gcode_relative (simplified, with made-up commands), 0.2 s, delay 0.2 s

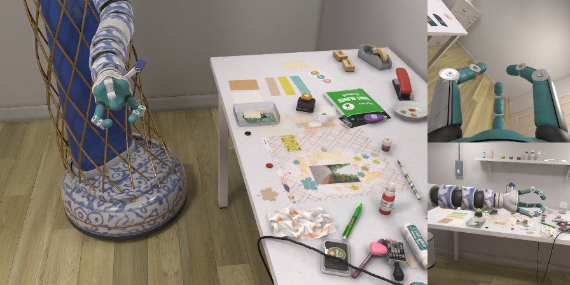R 721 -581 1019, 80 -61 -1, -55 -74 39, 39, tips 0 -33 145, 21 12 144, -21 12 144. Camera 1429 -1158 1547, -51 66 -56, 79 61 0

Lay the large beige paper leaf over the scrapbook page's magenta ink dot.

G91 G1 X22.5 Y13.4 Z4.1 A-1.4 B4.5 C6.5 S55.6
